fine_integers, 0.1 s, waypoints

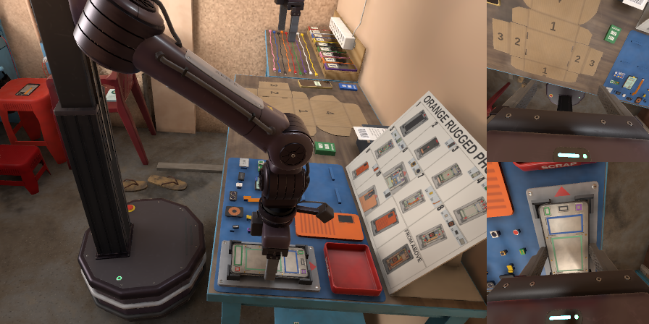R 357 -577 33, 0 0 -100, -19 -98 0, 76. L 511 18 315, 0 0 -100, 0 -100 0, 110. Base. Camera 200 -1003 607, 16 78 -60, 99 -16 6
35671,-57736,3250,-31260,3052,-50,7569,51082,1782,31473,-31410,-4,13,11000,0,0,0

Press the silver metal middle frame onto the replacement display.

35603,-57688,2102,-31268,3013,13,6640,51159,1645,31417,-31408,-4,12,11000,1,34,0
